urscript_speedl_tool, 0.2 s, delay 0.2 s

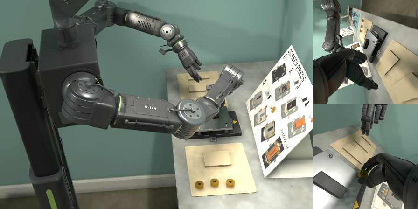R 192 917 1256, 0 100 0, -4 0 100, 21, tips 13 21 104, 20 54 105, 6 55 105, -9 35 47, -18 35 42. L 106 866 1386, 57 82 6, -11 0 99, 72, tips 13 3 105, 20 -81 106, 5 -82 105, -8 -34 56, -18 -33 50. Base. Camera 992, -4 59 81, 100 7 0

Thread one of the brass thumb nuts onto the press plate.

speedl(in_tool([0.003, -0.007, 0.001, 0.00, 0.00, 0.00]), a=5) # right
rq_move(238) # right
set_thumb([0.000, 0.000, 0.000]) # right
set_index([0.000, 0.000, 0.000]) # right
set_middle([0.000, 0.000, 0.000]) # right
set_ring([0.000, 0.000, 0.000]) # right
set_little([0.000, 0.000, 0.000]) # right
speedl(in_tool([0.000, 0.000, 0.000, 0.00, 0.00, 0.00]), a=5) # left
rq_move(28) # left
set_thumb([0.000, 0.000, 0.000]) # left
set_index([0.000, 0.000, 0.000]) # left
set_middle([0.000, 0.000, 0.000]) # left
set_ring([0.000, 0.000, 0.000]) # left
set_little([0.000, 0.000, 0.000]) # left
set_base([0.000, 0.000, 0.00])
